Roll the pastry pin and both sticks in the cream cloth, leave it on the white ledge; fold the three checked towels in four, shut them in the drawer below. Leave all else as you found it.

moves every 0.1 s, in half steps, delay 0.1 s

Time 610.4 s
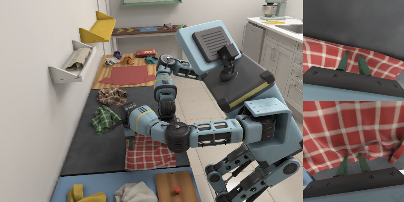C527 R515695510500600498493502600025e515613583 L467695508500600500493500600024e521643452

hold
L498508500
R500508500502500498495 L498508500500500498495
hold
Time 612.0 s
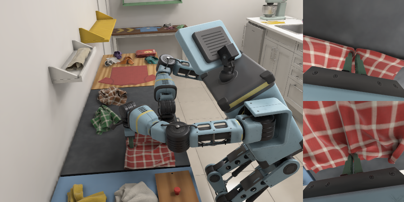C527 R515695510500600497493503600002e515614583 L467695508500600500493500600006e521643452

R500508502502500498505
hold
R500508500500500500495 L498510500500500498495
hold
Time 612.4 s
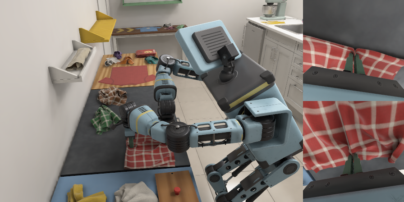C527 R515695510500600498493502600003e515614583 L467695508500600500493500600002e521643453

hold
L500510498
hold
hold
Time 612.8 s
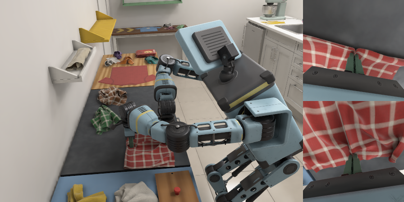C527 R515695510500600497493503600002e515614583 L467695508500600500493500600002e521643453

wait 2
R498498502502500502500 L500498500
R498486502 L500488498500500496500
R500472502502500504500 L498474500500502496500
R502462502502500506500 L500464500500502496500
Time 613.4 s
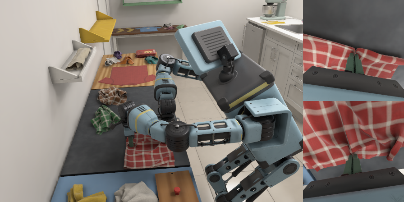C527 R514692510498600498493501600002e516611583 L467692508502600500493500600002e521641453

R502458500 L500458500500500496500
R500456500500500504500 L500456500500500496500
R498458500500500504500 L498460500500500496500
R498462502502500504500e512470498 L500464500500500494500
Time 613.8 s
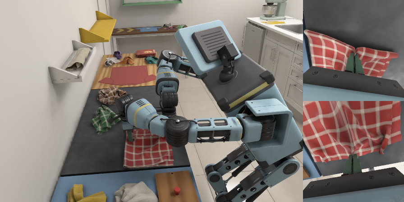C527 R514682510495600499493501600002e518606584 L467683508505600500493500600002e521636455

R500470500502500504500 L500472500
R500480500502502504500 L500478498500500496500
R500490500 L500488500
hold
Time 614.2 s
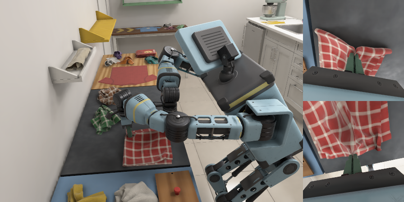C527 R514678510492600500494499600002e519602584 L467678508509600501493500600002e521634458

hold
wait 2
R500508500498498498500 L500510500500500502500
R500516500498498496500 L500518500500500506500
R500522500498500494500 L498526500500500506500
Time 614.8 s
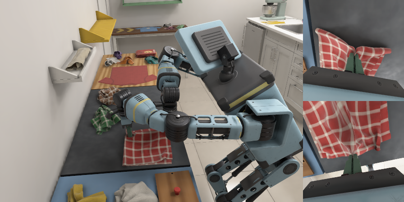C527 R514679510493600499493500600002e519603584 L467679508507600500493500600002e521635456

R500524498498500494500 L498528498500500506500
R500526498498500494500 L500530498500500506500
R498526498 L500530500500500506500
R498524500500498496500 L500526500500500506500
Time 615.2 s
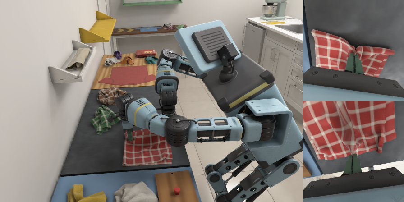C527 R514684510497600498493502600002e517608584 L467685508503600500493500600002e521638453

R498522500500498496500 L500522500500500504500
R498518500 L502520500
R498514500 L502516502
R498508500
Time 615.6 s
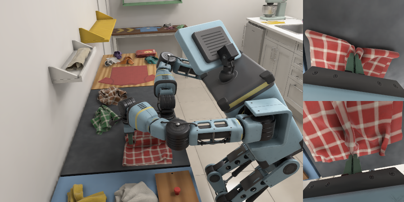C527 R514689510499600498492502600002e516611584 L467690508500600500493500600002e521641452

hold
hold
L500500500
R500500500500500498540
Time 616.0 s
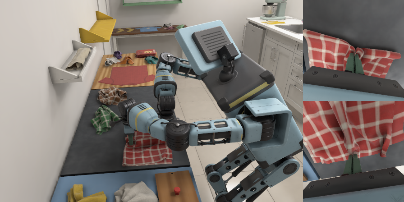C527 R514689510499600498492502600002e516611584 L467691508500600500493500600002e521641452

R500500500500500498540
R500500500500500500540
R500500500500500500539
hold
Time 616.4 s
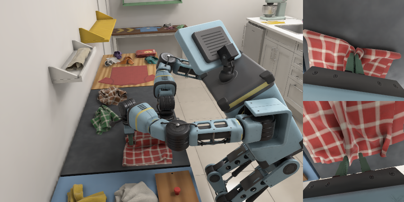C527 R514689510500600498492502600046e516611584 L467691508500600500493500600002e521641452

hold
hold
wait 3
R498508500
R496518498
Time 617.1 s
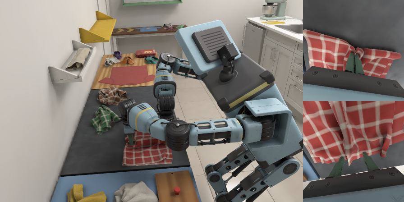C527 R513690510500600498492502600056e516612584 L467691508500600500493500600002e521641452

R496520496498502500500
R498518496e498506494
R498510498e500500496
hold
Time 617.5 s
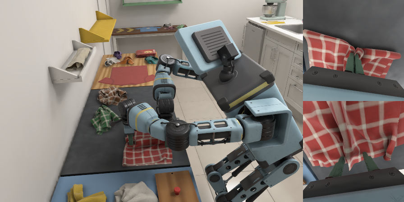C527 R513694509500600497493503600056e515613583 L467691508500600500493500600002e521641452

R500500500
hold
hold
R500504500
R500506500
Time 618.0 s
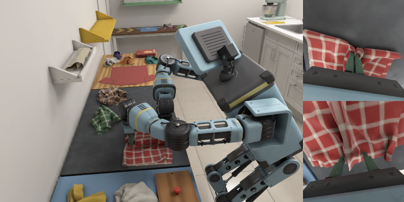C527 R513694509500600497493503600056e515613583 L467691508500600500493500600002e521641452

R500508500
R500508500
R500508500
R500510500
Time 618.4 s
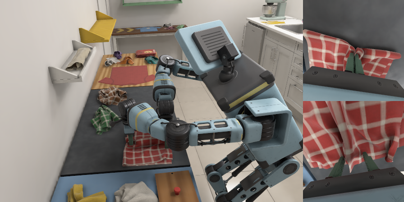C527 R513695509500600497493503600056e515614582 L467691508500600500493500600002e521641452

hold
hold
hold
hold
R500508500500500500500
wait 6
R500508500500500500495
hold
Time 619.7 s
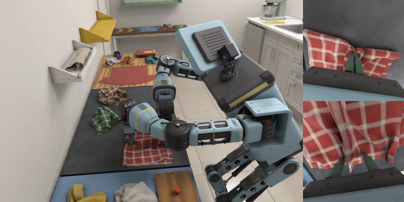C527 R513695509500600498493502600051e515614582 L467691508500600500493500600002e521641452

hold
hold
R500508500500500500495
hold
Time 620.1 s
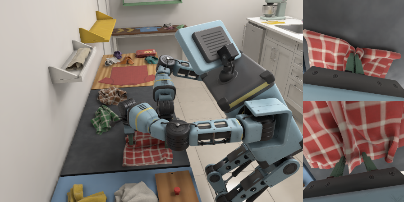C527 R513695509500600498493502600047e515614582 L467691508500600500493500600002e521641452

hold
R500510500
R500510500500500500495
hold
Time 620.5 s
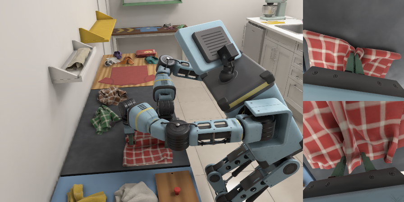C527 R513695509500600498493502600042e515614582 L467691508500600500493500600002e521641452

hold
R502508502
R502508502500500500495
hold
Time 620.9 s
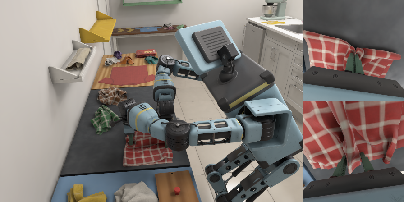C527 R513695509500600498493502600037e515614582 L467691508500600500493500600002e521641452

R500510500
hold
R500508500500500500496
hold
R500510500500500500497
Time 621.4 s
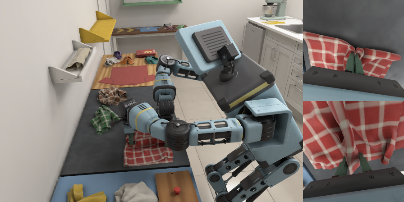C527 R513695509499600498494502600033e515614582 L467691508500600500493500600002e521641452

hold
R502508500500500498497
hold
R500510502
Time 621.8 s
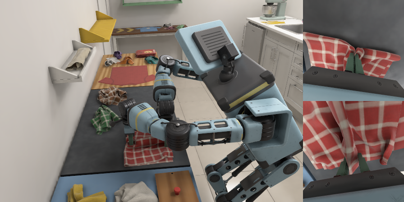C527 R513695509500600498494502600028e515614582 L467691508500600500493500600002e521641452

hold
R500510500500498500496
hold
R502508500500500500497
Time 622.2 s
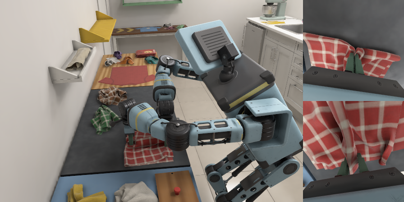C527 R513695509500600498493502600024e515614582 L467691508500600500493500600002e521641452

hold
R500510502500500500497
hold
hold
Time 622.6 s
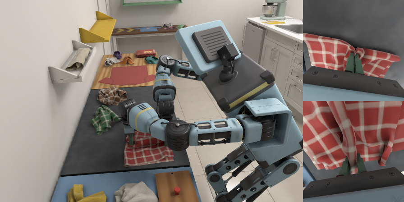C527 R513695509500600497493503600018e515614582 L467691508500600500493500600002e521641452

hold
R502508500500500500496
hold
R500510500500500500497
hold
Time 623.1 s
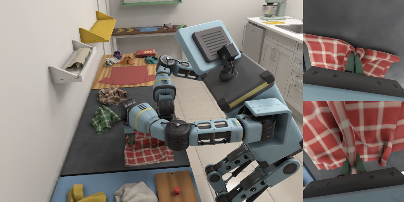C527 R513695509499600497493503600014e515614582 L467691508500600500493500600002e521641452

R502510502500500498496
R502508500500500498505
R500510500500500500490
hold
R502508500500500500494
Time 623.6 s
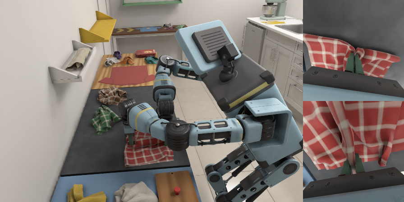C527 R513695509500600497493503600012e515614582 L467691508500600500493500600002e521641452

R502510500500500500494
R500510500500500500494
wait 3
R502496502 L500490498
R502480502502500504500 L500480498500500496500
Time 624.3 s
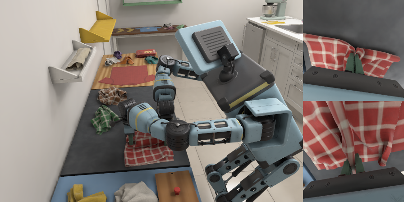C527 R513695509500600498493502600012e515614583 L467690508500600500493500600002e521640452

R500462500502500506500 L498470500500500494500
R500450502502498506500 L500464500500500494500
R502448502502500504500 L500462498500500494500
R502450502502500504500e512466504 L498462498500500494500
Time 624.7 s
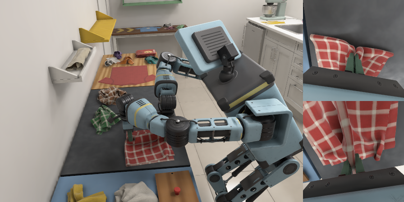C527 R513685509495600499493501600012e517608583 L467682508505600500493500600002e521636455

R500460502500500504500e512470502 L500470500500500494500
R500472502500500504500 L500478500500500496500
R500486500 L500490500
hold
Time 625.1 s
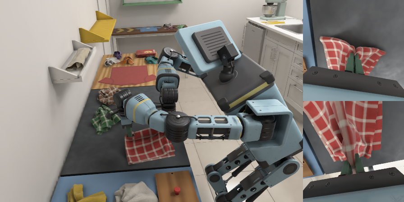C527 R513678510492600499493500600012e519604584 L467677508508600500493500600002e521633457

hold
R500500500500500502500
hold
hold
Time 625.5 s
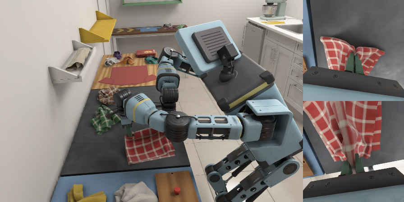C527 R513678510492600499493500600012e519603584 L467677508508600500493500600002e521634457

hold
R498488502500496500500 L498484498500496498500
R496474502500492500500 L496468496500492498500
R494464502500490502500 L494454496500490498500
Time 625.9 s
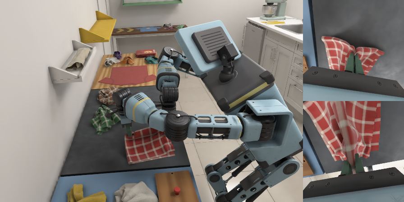C527 R512675510491600499489500599012e519602585 L466673507509600501489500599002e521632458

R494460504500490502500 L494448492500490498500
R492456504500490502500 L492444490502490498500
R490454504500490502500 L492444488500490498500
R488458506500492502500 L494446488500490498500
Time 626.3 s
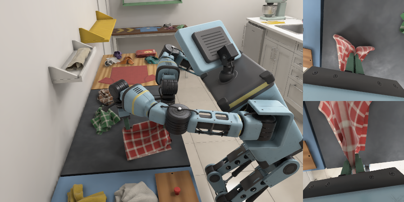C527 R511666511490599498481500598012e521599587 L465662505510599502482500598002e521625461

R486464508500490502500 L494452486500490498500
R486472508500488502500e506488510 L492464484500488498500
R486480508500486502500e504492510 L494474486500484498500
R482486508500480500500e500502514 L494484484500478500500
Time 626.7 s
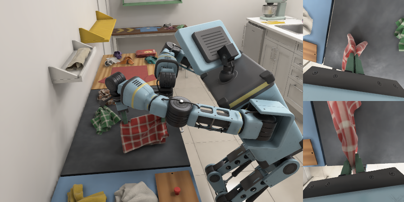C527 R508660512488599497473500596011e522597590 L464653502512599503473500596002e523619464

R478492511500472500500e498508514 L495490480500472500500
R476494513500468500500 L495490474502468500500
R472494515502468502500 L495490472502468502500
R468494517502468502500 L495492470500468502500
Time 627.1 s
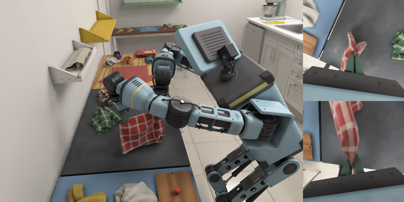C527 R502658515488599494451499587010e521599594 L462651497510599507451499587002e522619458

R466496517502468500500 L495492468500468502500
R464496517500470500500 L495494468500468502500
R462496515500470500500 L497494468500468500500
R462498515502468502500 L497496470502468500500
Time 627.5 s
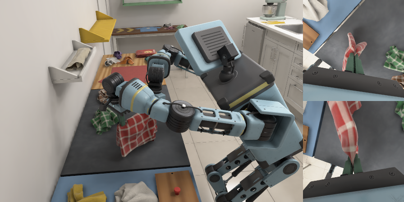C527 R494657519489599492432499573005e520603597 L461650490507599508432499573002e523619451

R462498513502468502500 L497496472502468502500
R462498507500468500500 L499498474500468502500
R460500505500468500490 L501500476500468502500
R458502503502468502500e494510490 L501502478502468502500
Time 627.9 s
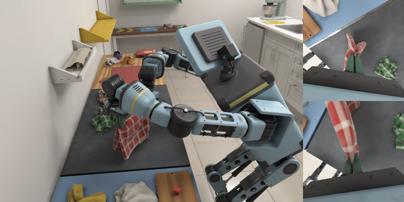C527 R484657521491599489414497551005e518607598 L461649483503599511414497551002e524620443

R456502499502468504500e494506484 L502502480502468502500
R452504497502468502500 L504502482502468502500
R448506499502468502500 L504504484502468502500
R446506499502468502500 L504506484502468502500
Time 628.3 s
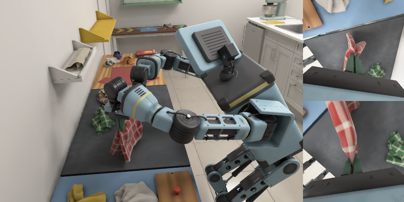C527 R474657521491599489405495532005e517610593 L461650480499599512405495531002e525621436

R448506499502468504500 L506506484502468502500
R452506497502466504500 L506506486502468502500
R458504497502468502500 L506506488502468504500
R466504497502468502500 L504504492502468504500
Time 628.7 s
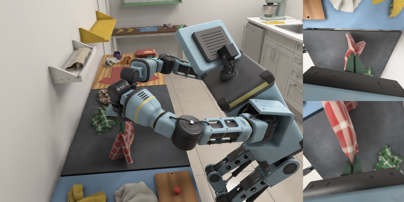C527 R463659520492599488401493508005e515614587 L463651477493599512401492507002e527623429

R476502499502470504500 L504502494502470502500
R488502500502482502500 L502502498500482500500
R496500500
R500500500500498500500 L500500500500500500500
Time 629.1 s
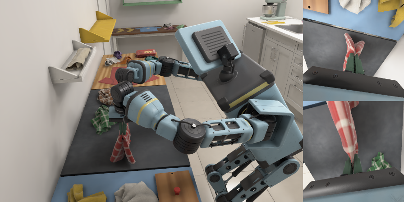C527 R460659520492599488401491494005e515616584 L463652476491599512401492493002e528624427

hold
hold
hold
hold
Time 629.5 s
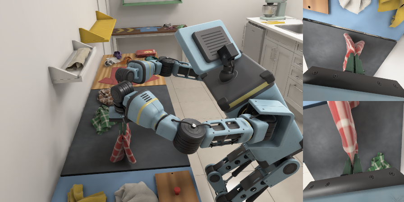C527 R460659520492599487401491493005e515616584 L463652476491599512401492493002e528624427

hold
hold
hold
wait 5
R488500500500498514500e504490514 L490500500500500514500
